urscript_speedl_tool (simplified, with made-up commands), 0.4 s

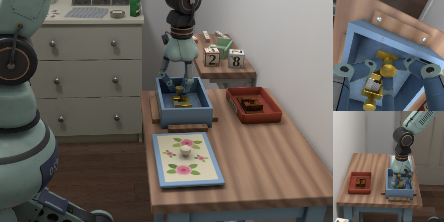R 49 495 1078, 1 100 0, 100 -1 -3, 22, tips 0 -19 146, 16 9 146, -17 9 147. Base. Camera 541, 1 47 88, 100 -2 0

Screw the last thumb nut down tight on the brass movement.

speedl(in_tool([0.000, 0.001, 0.002, 0.00, -0.01, 1.35]), a=5)
rq_move(244)
set_thumb([0.000, 0.008, -0.005])
set_index([-0.013, -0.006, -0.008])
set_middle([0.014, -0.009, -0.010])
set_base([0.000, 0.000, 0.000])
